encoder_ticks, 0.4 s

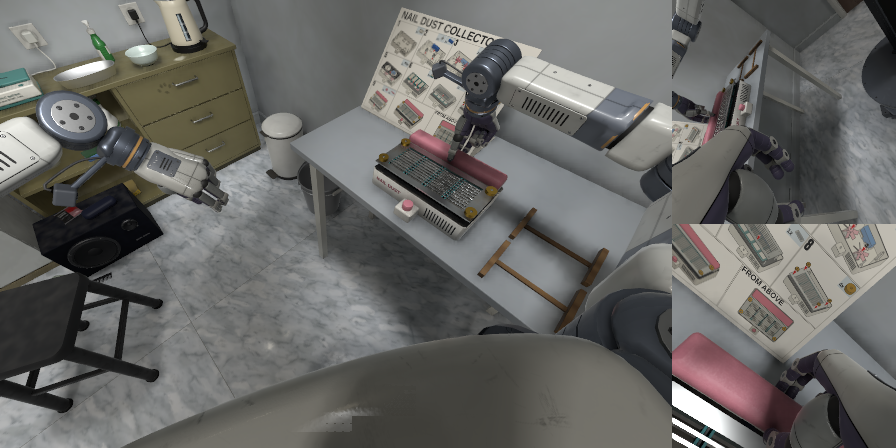R joints 80 70 -79 94 64 -93 86, 534 -470 93, -15 21 -97, 43 -87 -25, 39, tips 15 21 124, 23 74 125, 6 74 125, -10 43 56, -22 42 51. L joints 84 47 -84 94 119 -69 -87, 532 129 112, 26 -15 -95, 53 85 1, 31, tips 15 -24 124, 24 -70 126, 6 -70 125, -10 -40 66, -21 -39 59. Torso joints 600. Base. Head -17 54. Camera 120 -22 521, 56 -17 -81, -30 -96 0
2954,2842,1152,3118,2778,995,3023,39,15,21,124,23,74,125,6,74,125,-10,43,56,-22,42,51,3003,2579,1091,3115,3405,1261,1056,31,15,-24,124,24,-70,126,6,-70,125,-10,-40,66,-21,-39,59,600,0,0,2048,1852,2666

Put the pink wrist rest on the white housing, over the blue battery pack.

2949,2843,1151,3119,2776,1001,3026,24,16,40,120,23,65,123,6,64,123,-10,43,56,-22,42,51,3003,2580,1091,3116,3405,1261,1056,31,16,-24,124,23,-71,126,7,-69,125,-10,-40,66,-21,-39,59,600,0,0,2048,1854,2666
